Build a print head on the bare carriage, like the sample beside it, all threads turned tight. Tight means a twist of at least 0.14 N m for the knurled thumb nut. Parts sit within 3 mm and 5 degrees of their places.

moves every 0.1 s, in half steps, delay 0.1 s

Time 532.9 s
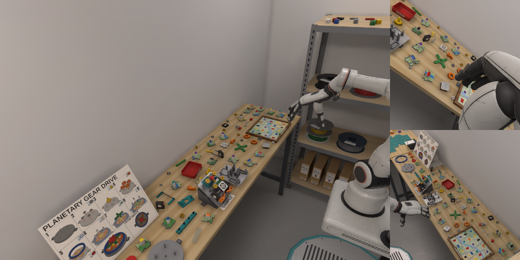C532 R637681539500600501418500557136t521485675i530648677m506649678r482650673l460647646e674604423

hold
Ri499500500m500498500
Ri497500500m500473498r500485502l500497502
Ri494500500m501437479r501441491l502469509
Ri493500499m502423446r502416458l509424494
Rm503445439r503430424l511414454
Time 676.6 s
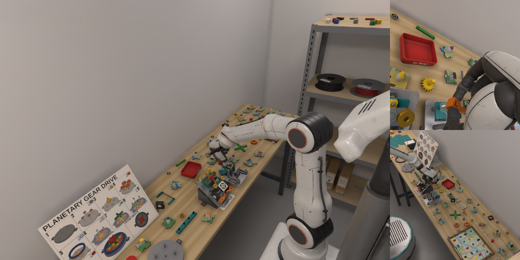C532 R521718509516598508454501589005t525548654i526583656m509564589r486561580l469559572e576602399

R542508484500476500500
R538508484500478500500
R535506485500482500500
R533506487498482499500
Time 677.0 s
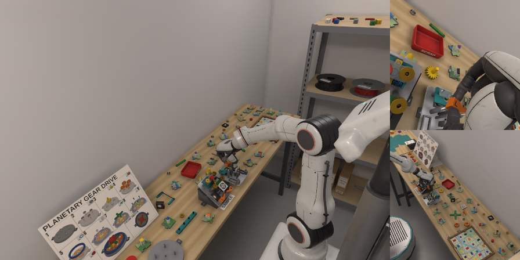C532 R530720506515598511440500580005t525548654i526583656m509564589r486561580l469559572e580601395

R533508487498482499500
R531520486497482501500
R528528483499480502500
R526532482500480500500
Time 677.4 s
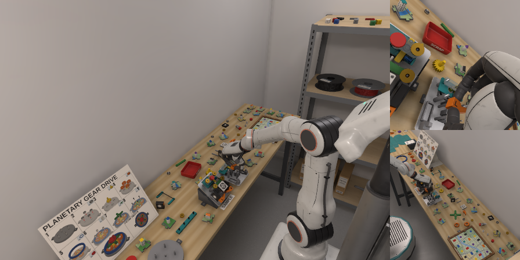C532 R537724503513598512429501570005t525548654i526583656m509564589r486561580l469559572e581601394

R527532485500480500500
R522540487500482500500
R514550492500486500500
R506540496500492500500
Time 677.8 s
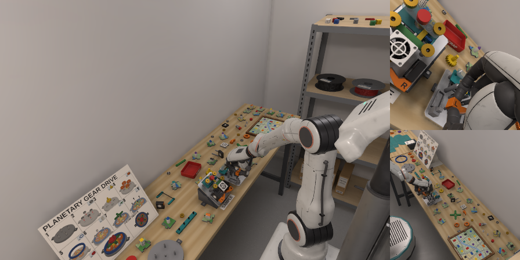C532 R541733500512598514420501561005t525548654i526583656m509564589r486561580l469559572e581602399

R503518499
hold
hold
hold
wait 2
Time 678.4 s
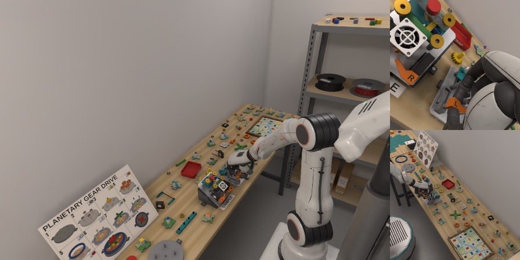C532 R542735500512598514420501560005t525548654i526583656m509564589r486561580l469559572e580602400

R496498499t500505499
hold
hold
R501500498
R502504501500502500500
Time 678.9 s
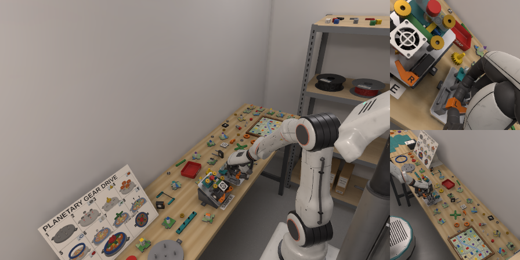C532 R541735500512598514420501560005t524547654i526583656m509564589r486561580l469559572e580602400

R501508503
R501506503499502497500
hold
hold
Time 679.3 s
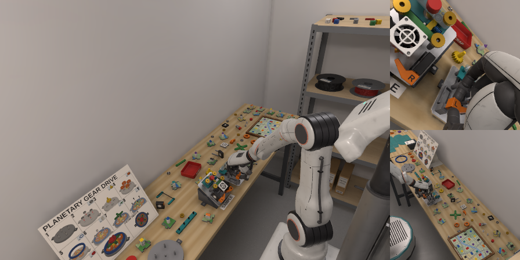C532 R541737501513598513421502561005t524547654i526583656m509564589r486561580l469559572e580602402

hold
hold
R501500498
R501502498500502500500
R501504498
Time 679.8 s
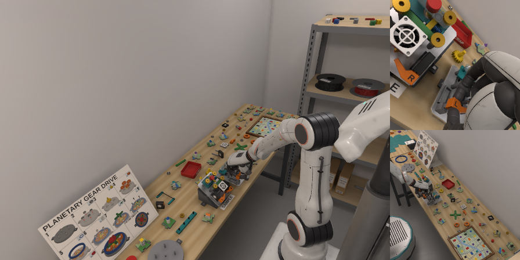C532 R541737500513598513421502561005t524547654i526583656m509564589r486561580l469559572e580602402

R500506500
R500508500
R500510500
R501510498
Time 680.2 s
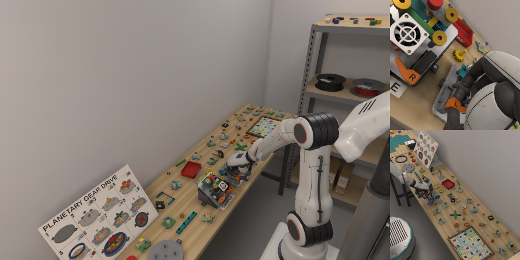C532 R541739500513598513421502562005t524547654i526583656m509564589r486561580l469559572e579603403

R501508498
R501506498
R500504500
hold
